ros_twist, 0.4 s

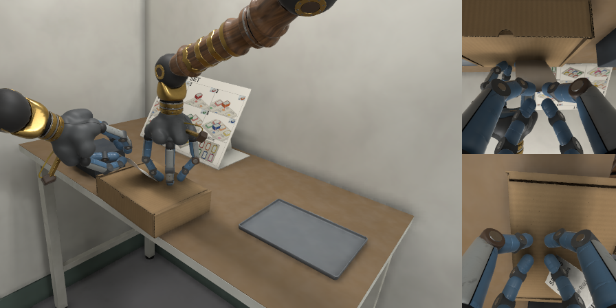R 609 -126 883, 1 0 -100, -47 88 -1, 33, tips 0 -27 179, 26 -1 179, 0 25 179, -26 0 179. L 526 -25 956, 81 -26 -52, -13 79 -59, 21, tips 0 20 179, 20 0 179, 0 -20 179, -20 -1 179. Base. Camera -150 -555 1319, 87 30 -38, 36 -93 9

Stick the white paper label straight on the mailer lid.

right_twist: {linear: {x: 0.000, y: -0.001, z: 0.000}, angular: {x: 0.00, y: 0.00, z: 0.00}}
right_gripper: {position: 0.035}
right_thumb: {thumb_x: 0.000, thumb_y: 0.003, thumb_z: 0.001}
right_index: {index_x: 0.000, index_y: 0.000, index_z: 0.000}
right_middle: {middle_x: 0.000, middle_y: 0.000, middle_z: 0.000}
right_ring: {ring_x: 0.000, ring_y: 0.000, ring_z: 0.000}
left_twist: {linear: {x: 0.000, y: 0.000, z: 0.000}, angular: {x: 0.00, y: 0.00, z: 0.00}}
left_gripper: {position: 0.021}
left_thumb: {thumb_x: 0.000, thumb_y: 0.000, thumb_z: 0.000}
left_index: {index_x: 0.000, index_y: 0.000, index_z: 0.000}
left_middle: {middle_x: 0.000, middle_y: 0.000, middle_z: 0.000}
left_ring: {ring_x: 0.000, ring_y: 0.000, ring_z: 0.000}
cmd_vel: {linear: {x: 0.000, y: 0.000}, angular: {z: 0.000}}
